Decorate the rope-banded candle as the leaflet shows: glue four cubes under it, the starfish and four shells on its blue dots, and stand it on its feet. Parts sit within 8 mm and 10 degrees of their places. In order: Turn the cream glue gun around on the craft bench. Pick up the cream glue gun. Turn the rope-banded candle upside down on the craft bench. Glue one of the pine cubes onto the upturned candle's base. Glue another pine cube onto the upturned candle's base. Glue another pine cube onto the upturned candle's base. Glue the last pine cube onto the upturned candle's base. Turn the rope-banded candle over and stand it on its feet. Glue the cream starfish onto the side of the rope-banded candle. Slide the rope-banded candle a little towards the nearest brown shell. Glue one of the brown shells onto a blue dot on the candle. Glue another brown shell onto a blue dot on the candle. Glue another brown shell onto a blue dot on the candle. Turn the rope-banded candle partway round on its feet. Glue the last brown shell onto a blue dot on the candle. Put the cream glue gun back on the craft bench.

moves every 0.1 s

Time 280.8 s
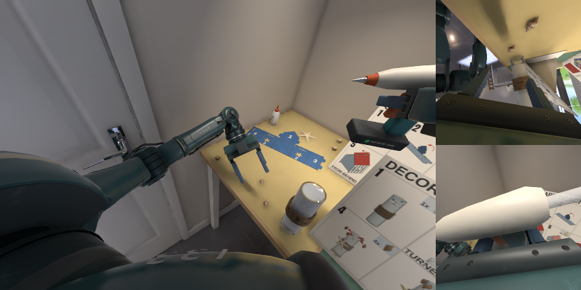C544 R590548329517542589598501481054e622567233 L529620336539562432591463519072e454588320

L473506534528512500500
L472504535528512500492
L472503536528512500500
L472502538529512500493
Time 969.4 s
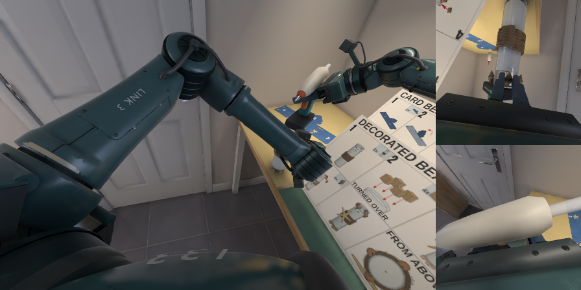C544 R561569375442560556567495574054e600532269 L558595354523546586405492529015e485530326

hold
hold
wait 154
R500498500
R500495500
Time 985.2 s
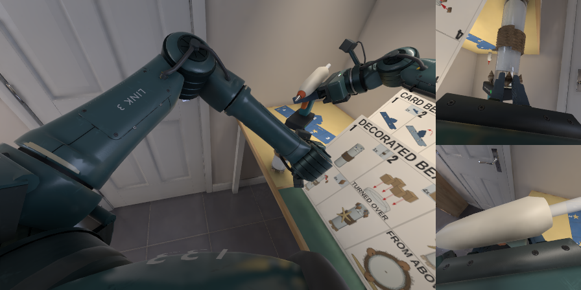C544 R561569375442560556567495574054e599532269 L558595354523545586405492529015e485530326

R500492500 L500500499
R499490500 L499500496
R499493500 L499500495
R500496499 L499500495
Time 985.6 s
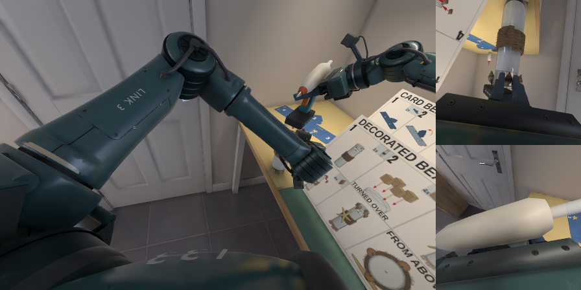C544 R561567375442560556567495574054e599531269 L558595353523545586405492529015e485530325

L499500495
L499500495
R500499500 L499499497
L499499499
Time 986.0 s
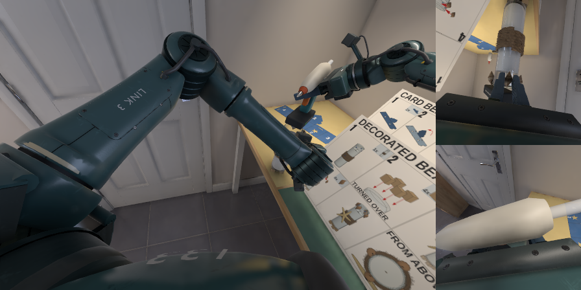C544 R561566375442560556567495574054e599531268 L557595351523546586405492529015e485530325

hold
hold
L500499501
L501499504
L501499505
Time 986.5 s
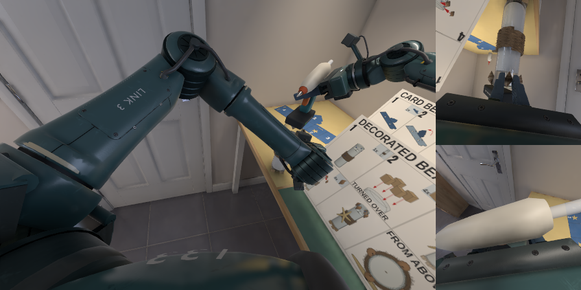C544 R561566375442560556567495574054e599531268 L558595352522546586405492529015e485530325

L501500504500500500516
L501500502
hold
hold
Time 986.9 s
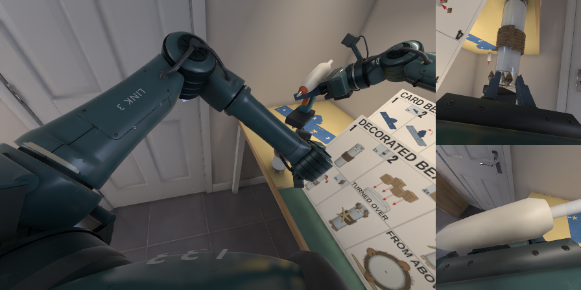C544 R561566375442560556567495574054e599531269 L558595353522546586405492529031e485530326

hold
hold
L499500498
L496500489
L493500479
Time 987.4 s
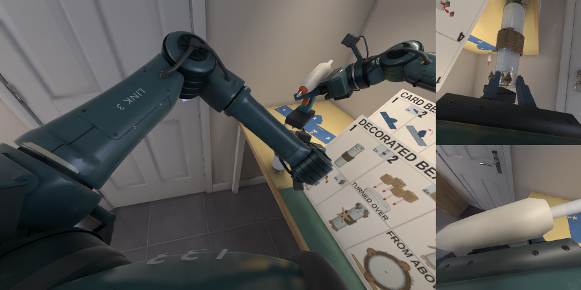C544 R561566375442560556567495574054e599531268 L557595350523546586405492529031e485530325

L492500475497497497500
L490500476493493493500
L485499481488489488500
L481497485485485484500
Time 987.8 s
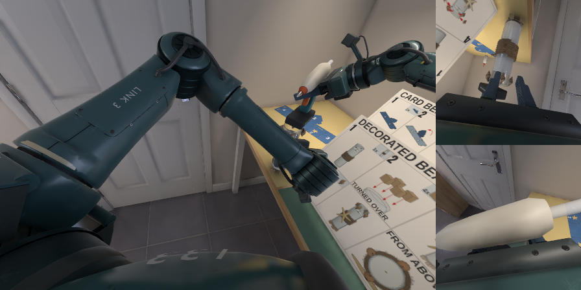C544 R561566375442560556567495574054e599531269 L552595341519554582402508518031e483530326

L477495490483484482500
L475493495483484482500
L473491500482484483500
L472490503482483483500
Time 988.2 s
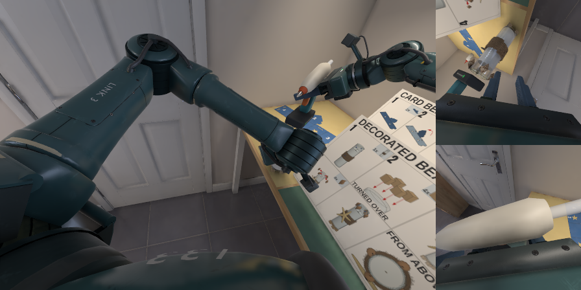C544 R561566375442560556567495574054e599531269 L541591339517569570407534489031e469531332

L470489505483483482500
L470488506483484482500
L470487507483484483500
L470487507482484483500
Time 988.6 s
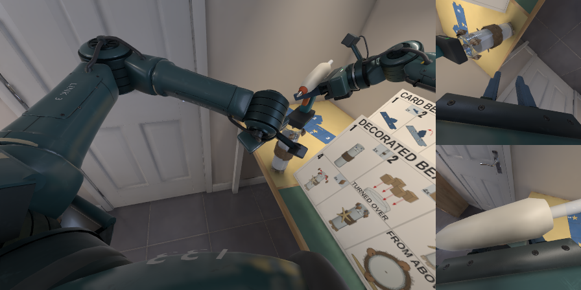C544 R561566375442560556567495574054e599531269 L528586342521581555424549457031e448533334

L471487507482484482500
L471487507483484482500
L471487506483484483500
L472486505483483483500
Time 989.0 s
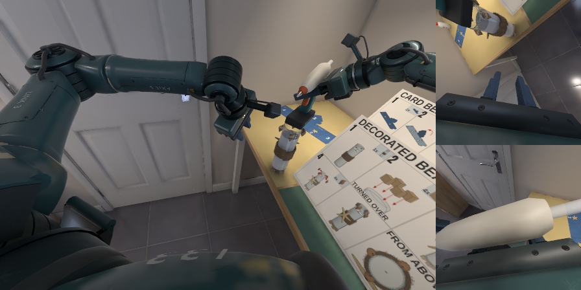C544 R561566375442560556567495574054e599531269 L516580345531586540451551429031e427536331

L473486504482483482500
L473487503482484482500
L473487503483484482500
L474486503483484483500
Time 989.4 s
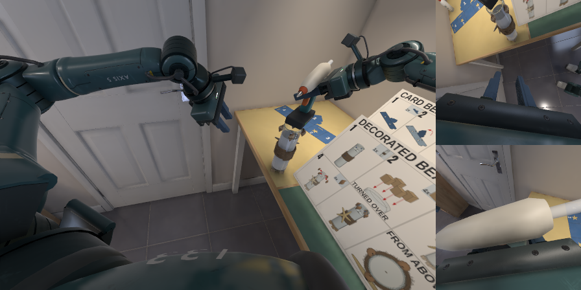C544 R561566375442560556567495574054e599531269 L505575346546584527483538409031e408539323

L475486502483484483500
L476486502483484482500
L476487501483484482500
L476487502484485484500
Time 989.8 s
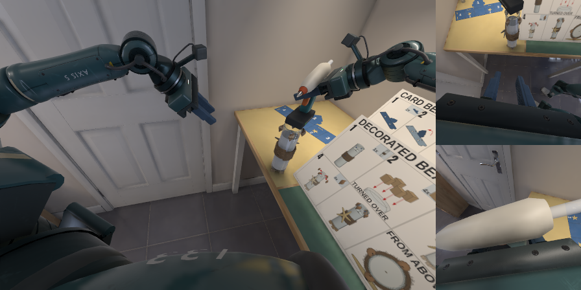C544 R561566375442560556567495574054e599531269 L495569347562576519512515402031e393541311

L481489502487488487500
L486492501490491490500
L493495501494495494500
hold
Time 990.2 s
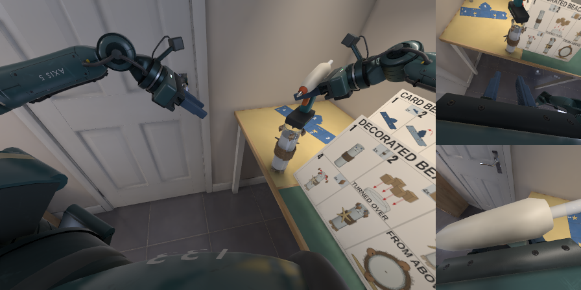C544 R561566375442560556567495574054e599531269 L490566348569570517524500403031e387541303

L500500500
hold
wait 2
L500500499
hold
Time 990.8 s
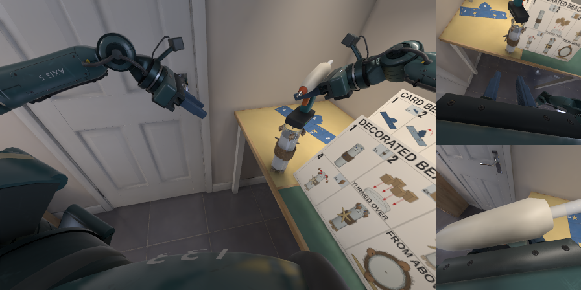C544 R561566375442560556567495574054e599531269 L490566347569571517524500403031e387541303

L499500499
hold
hold
hold
R500487499
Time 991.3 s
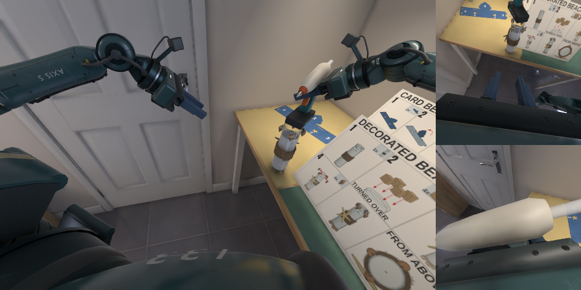C544 R561566375442560556567495574054e599531269 L490566347569571517524500403031e387541303

R501476498
R507471494501504500500
R516475487501509501500
R528477476502512501500
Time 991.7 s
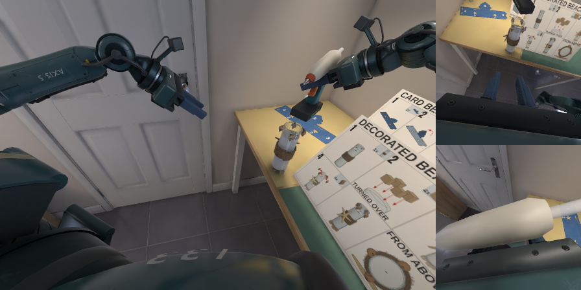C544 R564557372446559560571495570054e603524264 L490566347569571517524500403031e387541303

R536479467502511501500
R539481462501510501500
R539483461500509501500e526484452
R538484461501508500500e522486452 L500500500
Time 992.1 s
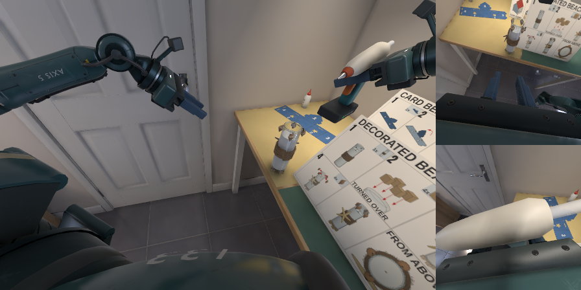C544 R580549358455557569581494558054e616517245 L490566347569571517524500403031e387541303

R538485460501507501500e519491452
R538485460501507501500
R538486459500507500500
R537486459500507500500
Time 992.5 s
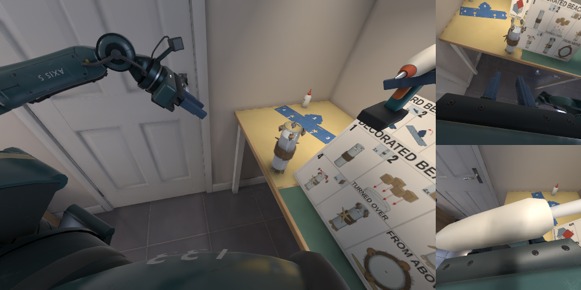C544 R597542341463555574587494548054e623514224 L490566347569571517524500403031e387541303

R537485458500506500500
R536486458500506501500
R535486458501507501500e504509456
R535486457501508500500
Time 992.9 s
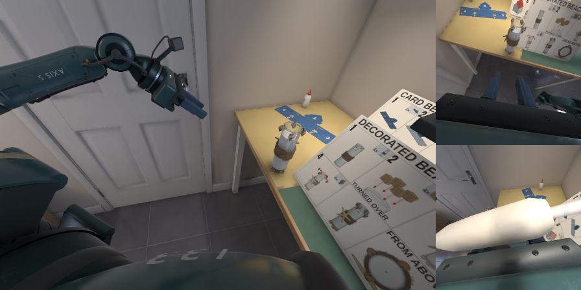C544 R612536323470554578592495539054e626518205 L490566347569571517524500403031e387541303

R534485457500508500500
R534485456500508500500
R533486455500508500500
R531485454500509500500
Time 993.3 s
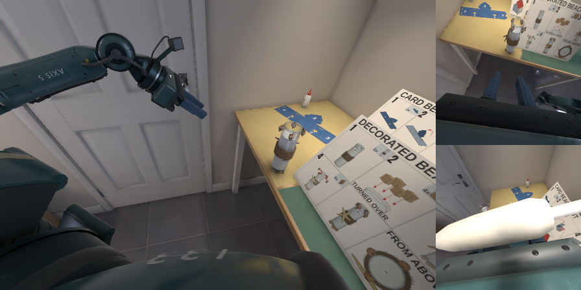C544 R626531305479554582596495528054e626526189 L490566347569571517524500403031e387541303

R530484453500511501500
R526484452500514501500
R521485454500517501500
R506489472499521501500
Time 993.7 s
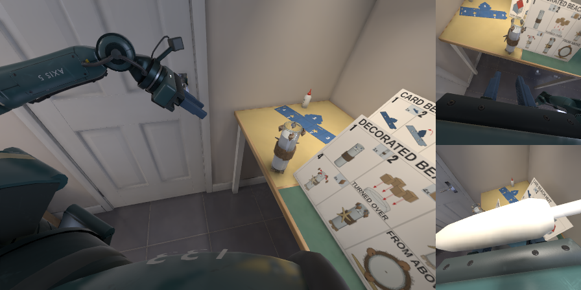C544 R637524285495553585600496508054e624538178 L490566347569571517524500403031e387541303

R490494496498522501500
R479500522498521501500
R475505539498518501500
R476509547498514501500
